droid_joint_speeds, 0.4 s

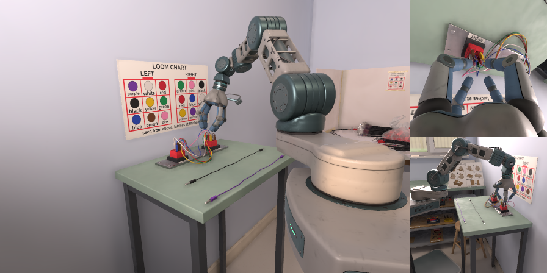R joints 65 1 37 76 -45 63 -64, 434 -484 957, 27 19 -94, 72 61 33, 44, tips 0 -31 157, 31 0 157, 0 31 158, -32 0 157. Torso joints 578. Base. Camera 239 434 1120, 22 -95 -22, -98 -22 -4

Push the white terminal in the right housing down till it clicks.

[-0.06, -0.02, -0.02, 0.04, 0.13, 0.00, 0.10, 0.73, 0.000, 0.000, 0.000, 0.000, 0.000, 0.000, 0.000, 0.000, 0.000, 0.000, 0.000, 0.000, 0.000, 0.000, 0.000, 0.000]
